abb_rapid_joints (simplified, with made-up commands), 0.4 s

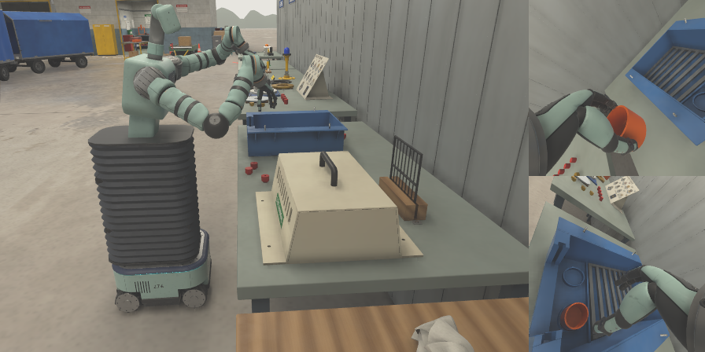R joints 59 39 -15 111 101 -120 49, 528 -131 191, 1 -1 -100, 70 71 0, 68, tips 13 -1 105, 17 79 106, 3 79 106. L joints 90 66 -43 120 116 -125 112, 502 172 295, 0 1 -100, -100 -2 0, 54, tips 13 -7 105, 18 -73 105, 4 -74 106. Torso joints 182. Base. Camera 394 -1699 507, 7 93 -37, 100 -8 -2
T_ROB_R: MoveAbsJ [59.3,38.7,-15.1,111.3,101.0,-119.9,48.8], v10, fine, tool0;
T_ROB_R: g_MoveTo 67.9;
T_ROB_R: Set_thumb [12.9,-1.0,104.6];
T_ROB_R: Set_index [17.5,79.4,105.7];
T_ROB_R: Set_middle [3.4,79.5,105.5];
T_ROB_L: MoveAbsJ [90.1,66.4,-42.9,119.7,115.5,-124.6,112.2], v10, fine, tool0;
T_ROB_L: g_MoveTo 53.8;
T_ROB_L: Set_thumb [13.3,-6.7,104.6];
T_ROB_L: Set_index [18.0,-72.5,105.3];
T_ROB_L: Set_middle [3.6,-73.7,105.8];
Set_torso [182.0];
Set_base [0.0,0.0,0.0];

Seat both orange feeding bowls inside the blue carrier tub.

T_ROB_R: MoveAbsJ [70.6,49.8,-14.8,109.8,116.6,-124.3,59.1], v300, fine, tool0;
T_ROB_R: g_MoveTo 67.8;
T_ROB_R: Set_thumb [13.0,-0.9,104.7];
T_ROB_R: Set_index [17.5,79.2,105.7];
T_ROB_R: Set_middle [3.4,79.7,105.5];
T_ROB_L: MoveAbsJ [99.0,50.4,-59.4,113.7,110.4,-128.5,135.3], v300, fine, tool0;
T_ROB_L: g_MoveTo 38.9;
T_ROB_L: Set_thumb [14.5,-24.6,102.5];
T_ROB_L: Set_index [16.7,-61.5,105.2];
T_ROB_L: Set_middle [4.1,-68.8,105.2];
Set_base [0.0,0.1,0.0];
